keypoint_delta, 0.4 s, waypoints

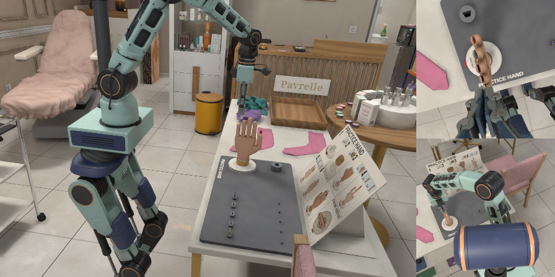R 157 420 1193, -1 100 0, -18 0 -98, 1. Base. Camera 693, 2 42 91, 100 -5 0

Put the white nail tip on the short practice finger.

R494507501499501495501501504 B500500500
